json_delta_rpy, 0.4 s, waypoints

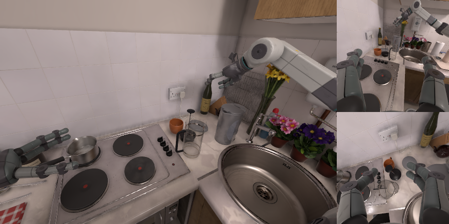R 569 -537 393, 72 4 -69, -15 -96 -22, 63, tips 0 -42 146, 12 38 147, -12 38 147. L 461 66 330, 20 -98 -7, -98 -21 6, 126, tips 0 75 145, 12 -74 147, -12 -74 147. Camera 118 -44 600, 76 -41 -51, -46 -89 3

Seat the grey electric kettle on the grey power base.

{"right": {"position": {"x": 5.1, "y": -93.4, "z": -44.0}, "rotation": {"roll": -8.9, "pitch": 14.2, "yaw": -24.8}, "grip": 0.47, "thumb": {"thumb_x": 0.0, "thumb_y": 4.0, "thumb_z": -0.4}, "index": {"index_x": 0.0, "index_y": -1.0, "index_z": 0.0}, "middle": {"middle_x": 0.0, "middle_y": -1.0, "middle_z": 0.0}}, "left": {"position": {"x": 0.1, "y": 0.3, "z": -0.1}, "rotation": {"roll": -0.1, "pitch": 0.0, "yaw": 0.0}}}
